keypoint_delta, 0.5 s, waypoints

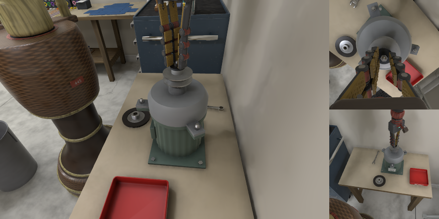R 19 177 378, 0 100 0, 62 0 -78, 20. Camera 1191, -4 66 75, 100 6 0

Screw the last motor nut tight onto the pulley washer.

R500500500487500457513500542
